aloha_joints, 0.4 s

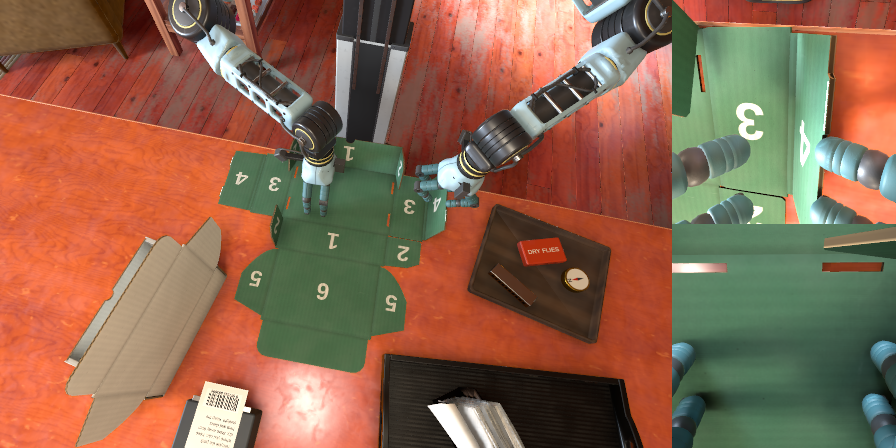R joints 52 17 -77 83 54 -86 -120, 442 -31 15, 0 0 -100, -100 -5 0, 103, tips 19 -60 131, 19 60 132, -19 59 132, -19 -60 131. L joints 47 58 -66 105 74 -74 -45, 434 223 64, 1 -20 -98, -4 98 -20, 30, tips 19 22 107, 19 -24 109, -19 -24 109, -19 22 107. Torso joints 848. Base. Camera 826 76 744, -38 -7 -92, -22 98 2
[0.821, 1.015, -1.155, 1.839, 1.283, -1.297, -0.783, 0.27, 0.019, 0.022, 0.107, 0.019, -0.024, 0.109, -0.019, -0.024, 0.109, -0.019, 0.022, 0.107, 0.900, 0.299, -1.338, 1.443, 0.946, -1.497, -2.098, 0.93, 0.019, -0.060, 0.131, 0.019, 0.060, 0.132, -0.019, 0.059, 0.132, -0.019, -0.060, 0.131, 0.848, 0.000, 0.000, 0.000]

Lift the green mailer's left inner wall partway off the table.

[0.826, 1.015, -1.149, 1.809, 1.300, -1.298, -0.817, 0.28, 0.019, 0.023, 0.109, 0.019, -0.024, 0.109, -0.019, -0.024, 0.109, -0.019, 0.024, 0.111, 0.887, 0.293, -1.351, 1.419, 0.931, -1.473, -2.101, 0.92, 0.019, -0.060, 0.131, 0.019, 0.059, 0.132, -0.019, 0.060, 0.132, -0.019, -0.059, 0.132, 0.847, 0.000, 0.000, 0.000]
